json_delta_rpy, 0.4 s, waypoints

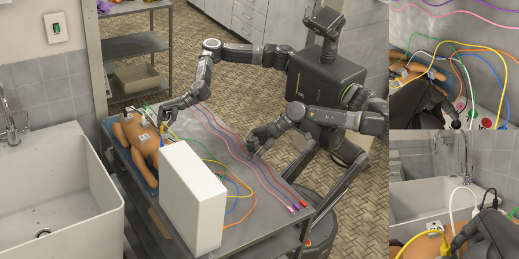R 673 -241 122, 58 35 -74, 68 -70 20, 0, tips 19 37 124, 16 57 126, 6 45 63, -10 43 55, -22 42 50. L 554 160 195, 86 23 -46, 9 81 58, 10, tips 15 -29 124, 15 -65 125, 6 -43 74, -10 -40 66, -21 -39 59. Base. Camera 1388 916 1141, -48 -64 -60, -81 58 4

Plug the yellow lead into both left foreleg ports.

{"right": {"position": {"x": -1.1, "y": 2.8, "z": -12.3}, "rotation": {"roll": -1.9, "pitch": -1.6, "yaw": 0.5}, "thumb": {"thumb_x": -0.1, "thumb_y": 31.8, "thumb_z": -15.6}, "index": {"index_x": 7.0, "index_y": -34.8, "index_z": -18.8}, "middle": {"middle_x": 0.0, "middle_y": 0.0, "middle_z": 0.1}, "ring": {"ring_x": -0.2, "ring_y": -0.3, "ring_z": 0.1}, "little": {"little_x": 0.7, "little_y": -0.8, "little_z": 0.6}}, "left": {"position": {"x": 0.3, "y": 0.0, "z": 0.1}, "rotation": {"roll": 0.0, "pitch": 0.1, "yaw": 0.0}, "thumb": {"thumb_x": -0.5, "thumb_y": 0.6, "thumb_z": 0.4}, "index": {"index_x": -0.3, "index_y": -0.1, "index_z": 0.0}, "middle": {"middle_x": 0.4, "middle_y": -0.1, "middle_z": -0.2}, "ring": {"ring_x": -0.1, "ring_y": 0.4, "ring_z": -0.5}, "little": {"little_x": -0.1, "little_y": 0.0, "little_z": -0.2}}, "base": {"forward": 0.1, "left": 0.0, "turn_left": 0.0}}
